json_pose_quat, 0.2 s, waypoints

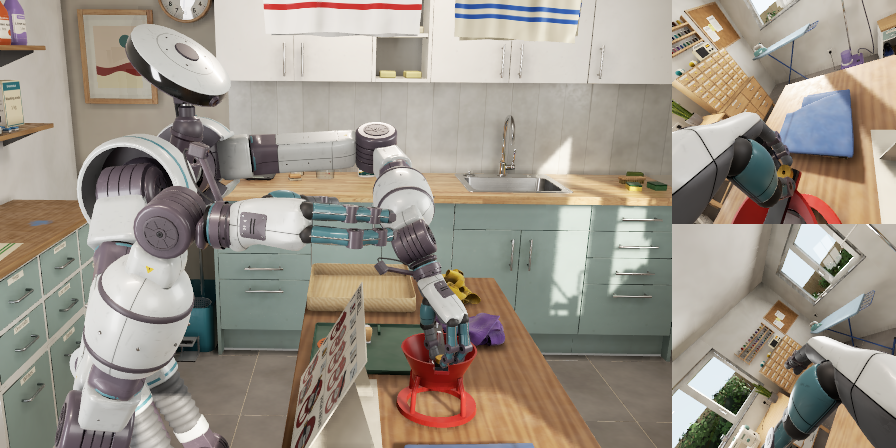R 549 -598 1394, 79 61 -6, 61 -79 3, 119, tips 21 -14 152, 30 130 154, 6 130 155. L 698 -169 980, 0 1 -100, -73 68 1, 17, tips 22 -38 153, 33 -75 154, 9 -76 154. Base. Camera 640 -1474 1612, -13 96 -26, 99 13 1
{"right": {"position": [0.549, -0.598, 1.394], "rotation": [0.212, -0.686, -0.244, -0.652], "gripper": 0.119, "thumb": [0.021, -0.014, 0.152], "index": [0.030, 0.130, 0.154], "middle": [0.006, 0.130, 0.155]}, "left": {"position": [0.698, -0.169, 0.980], "rotation": [0.002, -0.400, 0.916, 0.007], "gripper": 0.017, "thumb": [0.022, -0.038, 0.153], "index": [0.033, -0.075, 0.154], "middle": [0.009, -0.076, 0.154]}, "base": [0.000, 0.000, 0.000]}

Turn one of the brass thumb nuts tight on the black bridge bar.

{"right": {"position": [0.549, -0.599, 1.394]}, "left": {"position": [0.699, -0.170, 0.981], "rotation": [-0.004, -0.273, 0.962, 0.001], "gripper": 0.002, "thumb": [0.022, -0.049, 0.150], "index": [0.032, -0.072, 0.153], "middle": [0.009, -0.069, 0.152]}}
